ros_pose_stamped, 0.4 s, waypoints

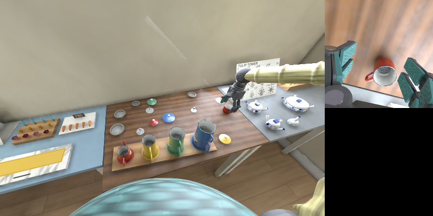R 714 -474 907, 0 0 -100, 97 25 0, 86. Base. Camera 131 -4 1489, 70 -2 -71, -3 -100 0
pose: {position: {x: 0.7136, y: -0.4743, z: 0.9072}, orientation: {x: -0.610, y: -0.792, z: 0.001, w: 0.002}}
gripper: {position: 0.0856}
base: {forward: 0.0000, left: 0.0000, turn_left: 0.000}

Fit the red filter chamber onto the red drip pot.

pose: {position: {x: 0.7552, y: -0.5160, z: 0.8778}, orientation: {x: -0.706, y: -0.708, z: 0.003, w: -0.002}}
